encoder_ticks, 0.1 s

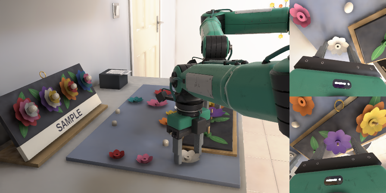R joints 87 13 -97 111 -96 84 -59, 434 49 69, -1 1 -100, -38 -92 0, 81. L joints 82 61 -98 120 79 -80 24, 476 285 29, -1 1 -100, -60 -80 0, 63. Torso joints 585. Base. Camera 390 943 418, 28 -90 -33, -96 -29 -2
3033,2196,947,3307,958,3000,1372,81,2983,2740,930,3418,2946,1142,2322,63,585,0,0,2048

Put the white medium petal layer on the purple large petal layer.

3027,2197,942,3306,951,2996,1371,78,2983,2739,930,3418,2945,1143,2322,58,585,0,0,2048
